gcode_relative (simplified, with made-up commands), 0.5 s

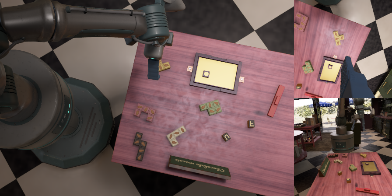R 451 279 276, 6 15 -99, -11 98 14, 90. Base. Camera 513 -49 1272, -5 16 -99, 96 28 -1

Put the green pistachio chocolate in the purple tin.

G91 G1 X96.2 Y95.5 Z-30.6 A12.1 B-17.9 C5.3 S90.0
